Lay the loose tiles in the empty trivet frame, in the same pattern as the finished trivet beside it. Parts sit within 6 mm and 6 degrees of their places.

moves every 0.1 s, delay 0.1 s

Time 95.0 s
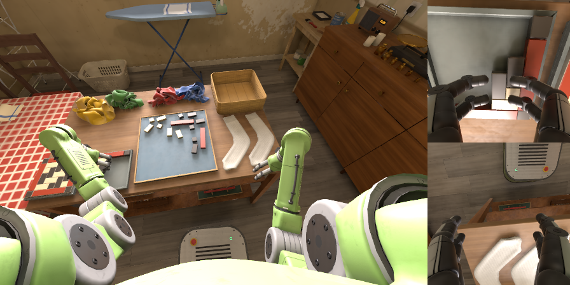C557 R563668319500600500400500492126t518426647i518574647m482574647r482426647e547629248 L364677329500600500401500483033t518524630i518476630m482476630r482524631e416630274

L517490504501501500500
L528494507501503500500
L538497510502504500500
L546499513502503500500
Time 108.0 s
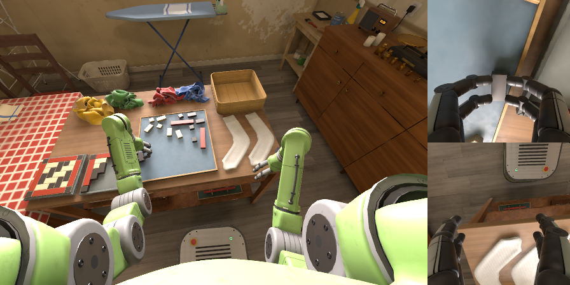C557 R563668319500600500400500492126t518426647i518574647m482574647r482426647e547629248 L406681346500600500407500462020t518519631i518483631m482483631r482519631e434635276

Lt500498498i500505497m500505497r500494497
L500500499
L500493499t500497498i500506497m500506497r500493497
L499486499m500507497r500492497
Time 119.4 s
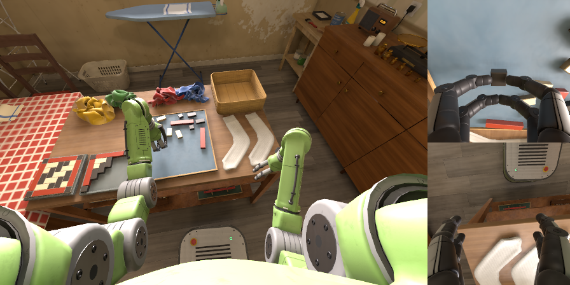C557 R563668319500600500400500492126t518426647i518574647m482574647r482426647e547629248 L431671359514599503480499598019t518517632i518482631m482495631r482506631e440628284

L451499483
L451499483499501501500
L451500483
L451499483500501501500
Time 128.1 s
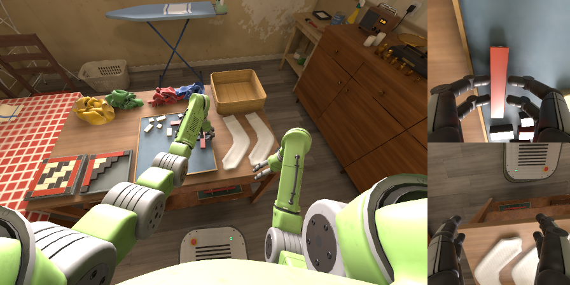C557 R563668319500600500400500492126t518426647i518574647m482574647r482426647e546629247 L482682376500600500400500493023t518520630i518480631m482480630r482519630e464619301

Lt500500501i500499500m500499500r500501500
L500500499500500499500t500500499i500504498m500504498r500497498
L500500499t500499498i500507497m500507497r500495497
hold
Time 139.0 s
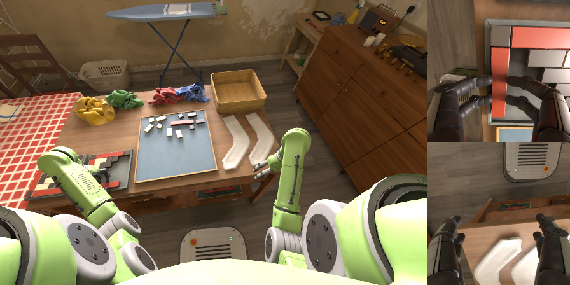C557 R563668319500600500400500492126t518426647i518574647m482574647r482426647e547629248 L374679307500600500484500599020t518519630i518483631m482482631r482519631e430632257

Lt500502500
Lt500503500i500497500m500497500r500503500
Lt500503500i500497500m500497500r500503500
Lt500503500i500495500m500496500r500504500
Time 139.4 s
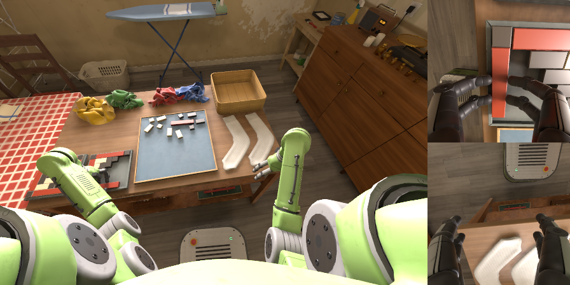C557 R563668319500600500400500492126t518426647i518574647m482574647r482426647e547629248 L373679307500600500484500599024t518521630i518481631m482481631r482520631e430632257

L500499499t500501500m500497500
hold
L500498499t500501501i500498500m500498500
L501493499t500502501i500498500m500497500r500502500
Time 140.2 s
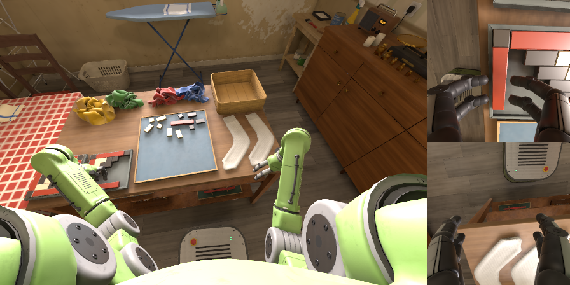C557 R563668319500600500400500492126t518426647i518574647m482574647r482426647e547629248 L373674307500600500484500599034t518525631i518475631m482475631r482525631e430630257

hold
hold
B500500499
B502499491
B505498477
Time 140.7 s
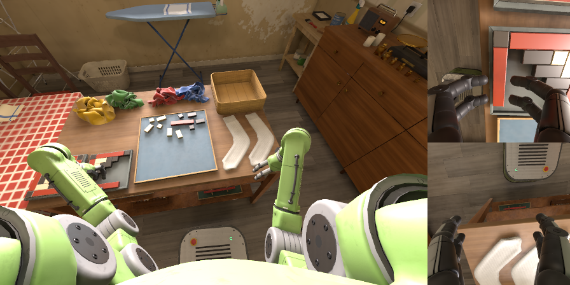C557 R563668319500600500400500492126t518426647i518574647m482574647r482426647e547629248 L373672306500600500484500599034t518525631i518475631m482475631r482525631e429629257

B509496461
B512494447
B514493437
L502499501 B515492431
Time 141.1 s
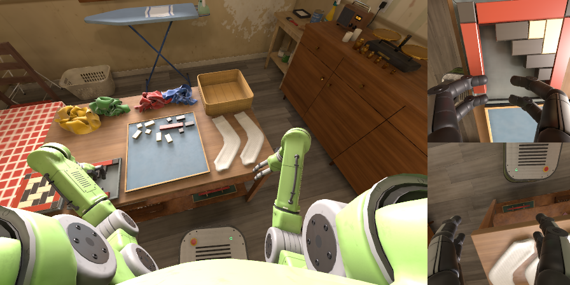C557 R563668320500600500400500492126t518426647i518574647m482574647r482426647e548629249 L374672307500600500484500599034t518525631i518475631m482475631r482525631e430629258

B515492430
B515493433
B513494440
B511494451
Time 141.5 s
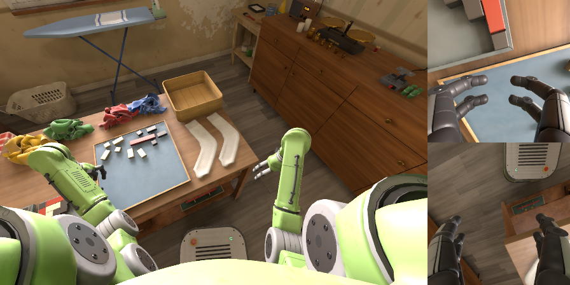C557 R563668319500600500400500492126t518426647i518574647m482574647r482426647e547629247 L373672306500600500484500599034t518525631i518475631m482475631r482525631e429629257

B507496465
B504498481
hold
hold
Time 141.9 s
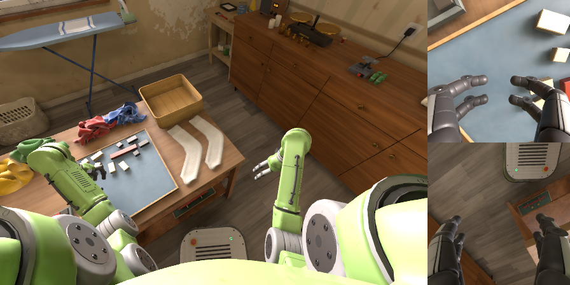C557 R563668319500600500400500492126t518426647i518574647m482574647r482426647e546629247 L373672306500600500484500599034t518525631i518475631m482475631r482525631e429629256

hold
hold
hold
hold
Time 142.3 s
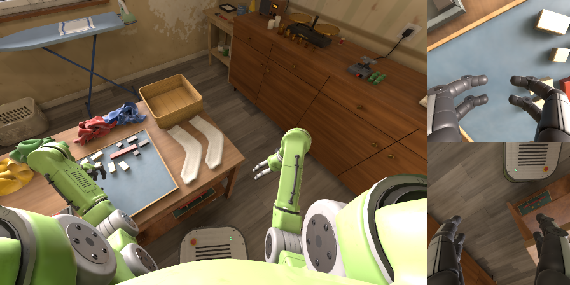C557 R563668319500600500400500492126t518426647i518574647m482574647r482426647e547629248 L373672307500600500484500599034t518525631i518475631m482475631r482525631e429629258

hold
hold
L501502506500497500500
L502505516500495500500
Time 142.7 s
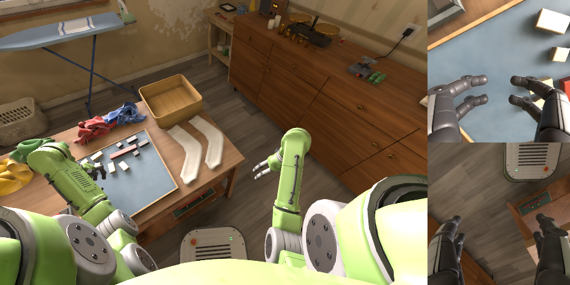C557 R563668319500600500400500492126t518426647i518574647m482574647r482426647e547629248 L373672306500600500484500599034t518525631i518475631m482475631r482525631e429629257

L504503528500492500500
L505500537500490500500
L505499545501490500500
L506499550501490501500
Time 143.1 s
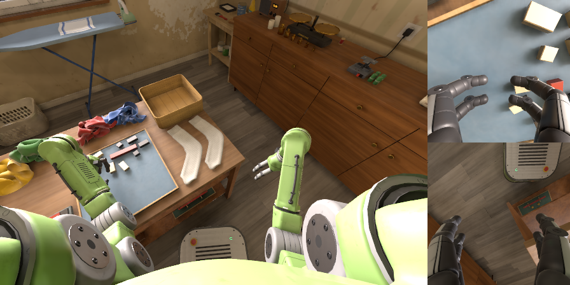C557 R563668319500600500400500492126t518426647i518574647m482574647r482426647e547629248 L375674318500600499473501596034t518525631i518475631m482475631r482525631e426629264

L506499551501490501500
L506500550501490500500
L505503544501490500500
L505506536501491501500
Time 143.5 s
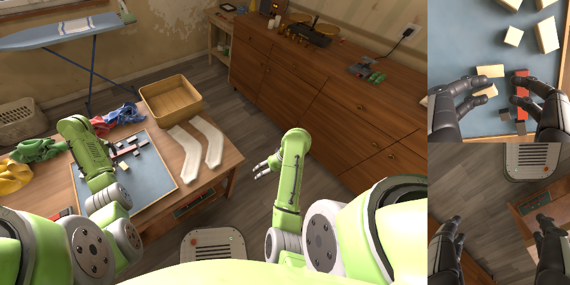C557 R563668319500600500400500492126t518426647i518574647m482574647r482426647e547629248 L377674339501600499459501591034t518525631i518475631m482475631r482525631e421625278

L504507524501493501500
L502505514502495501500
L501502505502497500500
L501500501501499500500
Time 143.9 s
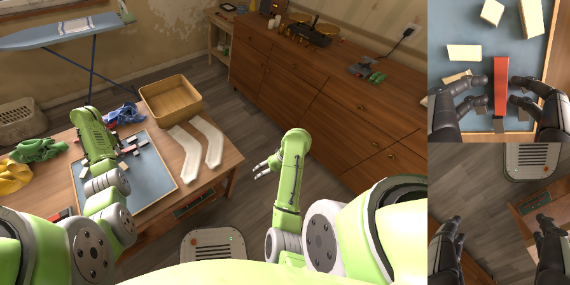C557 R563668319500600500400500492126t518426647i518574647m482574647r482426647e547629247 L378677351500600499449501586034t518525631i518475631m482475631r482525631e419621286

hold
hold
hold
L502504500
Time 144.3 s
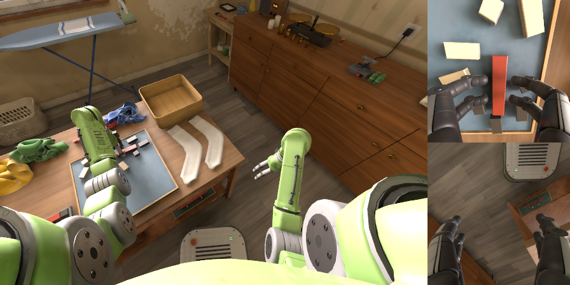C557 R563668319500600500400500492126t518426647i518574647m482574647r482426647e547629247 L378678352500600499448500585034t518525631i518475631m482475631r482525631e419621287

L503508501501499500500t500498500i500502500m500502500r500498499
L502509500t500496499i500504498m500504498r500496498
L501506500t500497500i500502500m500502500r500497500
L500504499t500496500i500505500m500505500r500495500
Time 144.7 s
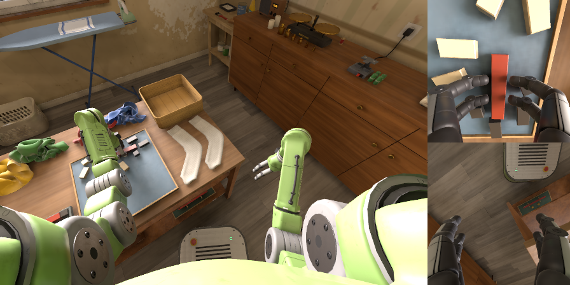C557 R563668319500600500400500492126t518426647i518574647m482574647r482426647e547629247 L379681352500600500447500585029t518523630i518478630m482477630r482523630e419622287

hold
Lt500497500i500505500m500505500r500495500
Lt500497500i500505500m500505500r500495500
Lt500497500i500501500m500500501r500498500
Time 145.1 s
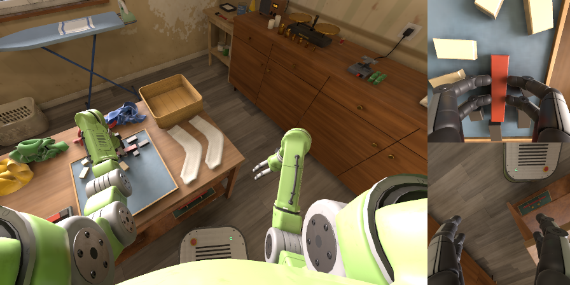C557 R563668319500600500400500492126t518426647i518574647m482574647r482426647e547629247 L379682352500600500447500585022t518519630i518481631m482481631r482519631e419623286

L501500499t500501500i500502499m500502499r500498499
L501500499t500499498i500505497m500505497r500495497
L501494499
L500486499
L499479494500496501500t500498499i500506497m500506497r500494497
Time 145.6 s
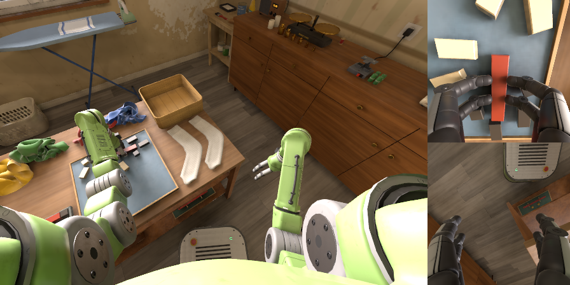C557 R563668319500600500400500492126t518426647i518574647m482574647r482426647e547629247 L379681352500600500447500585020t518519630i518482630m482482630r482518631e420623286

L498477487500491500500t500497499r500493497
L496483478500486500500i500507496m500507496r500492496
L493492470499483500500t500496498i500508496m500508496r500491495
L492498464499482500500i500509496m500509496r500490495
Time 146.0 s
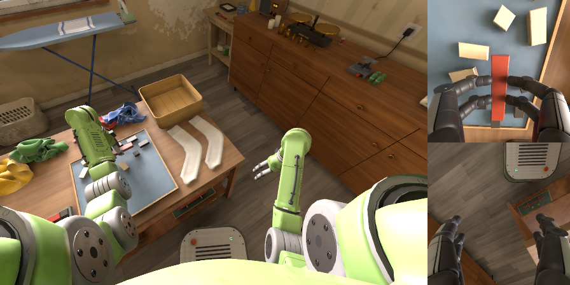C557 R563668319500600500400500492126t518426647i518574647m482574647r482426647e547629247 L378673347499600501438499578020t518519630i518482630m482482630r482518631e420623283

L491498462500482500500
L491499460500482500500
L490499459499482499500
L490499459499482499500
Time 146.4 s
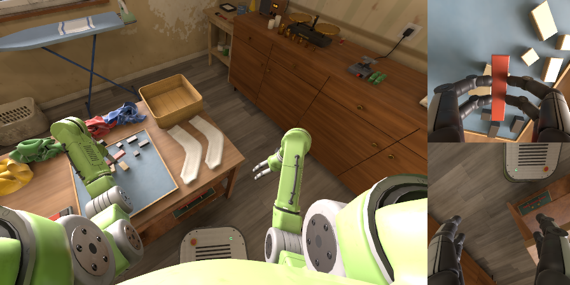C557 R563668319500600500400500492126t518426647i518574647m482574647r482426647e547629247 L374672332499600501419499559020t518519630i518483630m482482630r482518631e422628273

L490499460499481500500
L491500460499481500500
L491500459499482500500
L491499459499482500500
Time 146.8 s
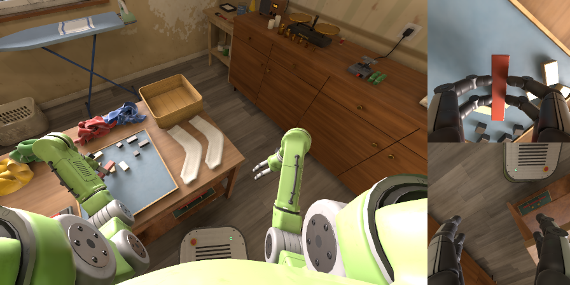C557 R563668319500600500400500492126t518426647i518574647m482574647r482426647e547629248 L370673315500600500406500535020t518519630i518483630m482482630r482518631e424631263

L491499460500482500500
L491499460500482500500
L490500460499482500500
L490499460499482500500
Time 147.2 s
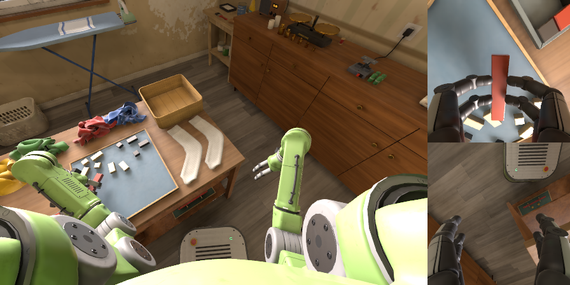C557 R563668319500600500400500492126t518426647i518574647m482574647r482426647e547629248 L366673298500600501400499509020t518519630i518483630m482482630r482518631e426633255

L491499460499482500500
L492499460499482500500
L491499460500482500500
L491500460500482500500
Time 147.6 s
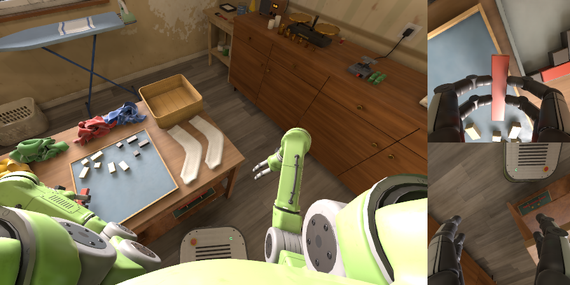C557 R563668319500600500400500492126t518426647i518574647m482574647r482426647e547629248 L362673281500600500402500482020t518519630i518483630m482482630r482518631e428634250

L491500461499482500500
L492500466499483500500
L494500472500484500500
L496501481500487500500
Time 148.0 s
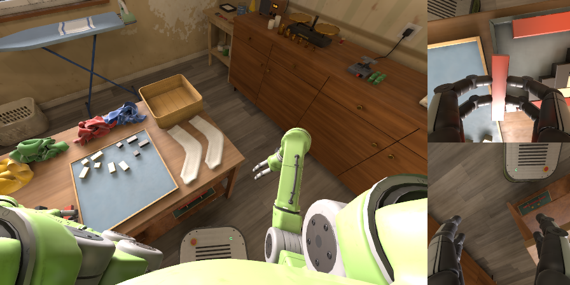C557 R563668319500600500400500492126t518426647i518574647m482574647r482426647e547629248 L357673263500600500411500454020t518519630i518483630m482482630r482518631e428635245

L498501488499491500500
hold
L501499498
hold
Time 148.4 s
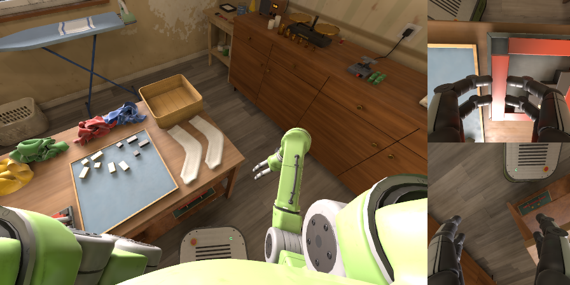C557 R563668319500600500400500492126t518426647i518574647m482574647r482426647e547629248 L356674259500600500417500444020t518519630i518483630m482482630r482518631e428635245

hold
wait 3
L499500500500499501500
L498501501501498501500
L499501501
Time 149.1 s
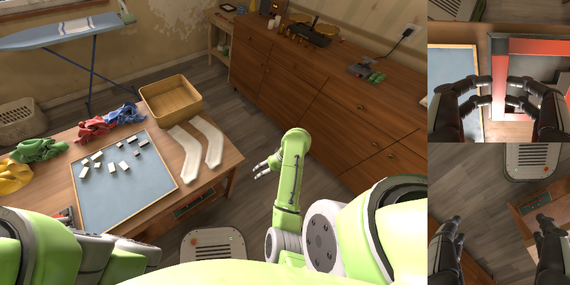C557 R563668319500600500400500492126t518426647i518574647m482574647r482426647e547629248 L356674259500600499417499444020t518519630i518483630m482482630r482518631e428635245

L500502499
L501505499
L501508499
L501509500
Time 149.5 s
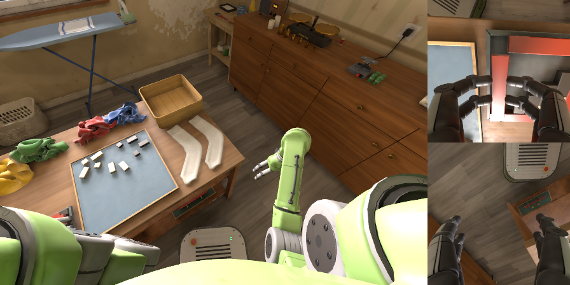C557 R563668319500600500400500492126t518426647i518574647m482574647r482426647e547629248 L356675259500600500418500443020t518519630i518483630m482482630r482518631e428636245

L501508500
L502504502
L503501503t500497498i500506497m500506497r500492495
L503500502t500499499i500502499m500502499r500497498
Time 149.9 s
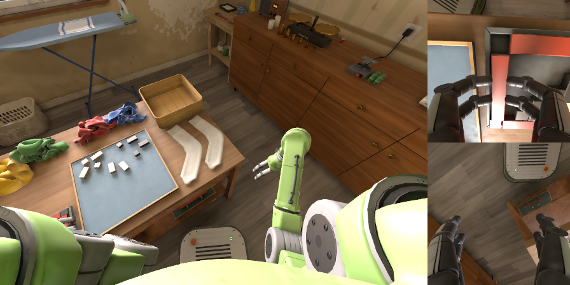C557 R563668319500600500400500492126t518426647i518574647m482574647r482426647e547629248 L356679260499600500418500443020t518519630i518483630m482482630r482518631e429638244

L501500501t500501500i500499500m500499500r500501500
Lt500501500i500498500m500498500
Lt500502500i500497500m500497500r500502500
Lt500503500i500495500m500496500r500504500
